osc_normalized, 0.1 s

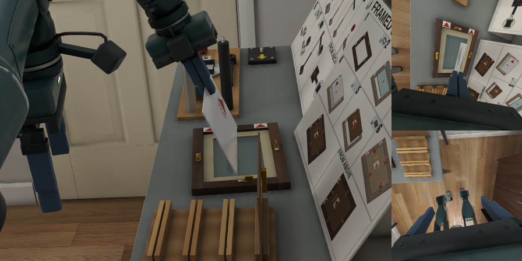R 339 -95 1054, 0 0 -100, 0 -100 0, 110. L 550 286 957, 36 -6 -93, 92 -15 36, 1. Base. Camera 461 -725 1415, 5 88 -47, 99 -11 -9

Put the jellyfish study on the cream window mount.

[0.000, 0.000, 0.000, 0.000, 0.000, 0.000, -1.00, 0.043, 0.039, -0.034, -0.026, -0.100, 0.018, 1.00, 0.000, 0.000, 0.000]
